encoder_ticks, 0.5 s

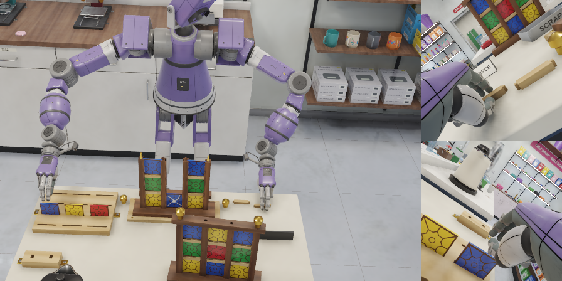R joints 57 68 -63 78 11 -8 69, 584 -447 91, 44 0 -90, 90 0 44, 13, tips 20 63 113, 21 90 125, 4 91 125, -10 38 59. L joints 70 67 -106 98 -40 -40 130, 480 335 -4, 43 0 -90, -90 0 -43, 21, tips 20 -64 112, 21 -99 125, 4 -100 125, -10 -38 59. Torso joints 492. Base. Camera 2001 85 1367, -81 2 -58, -1 100 5
2696,2818,1336,2931,2172,1958,2835,13,20,63,113,21,90,125,4,91,125,-10,38,59,2839,2808,846,3159,1590,1589,3522,21,20,-64,112,21,-99,125,4,-100,125,-10,-38,59,492,0,0,2048

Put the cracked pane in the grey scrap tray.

2681,2794,1352,2900,2159,1971,2832,13,20,63,113,21,91,125,4,90,125,-10,37,59,2845,2820,847,3180,1603,1586,3506,18,20,-64,111,21,-97,126,4,-98,125,-10,-38,59,492,0,0,2048
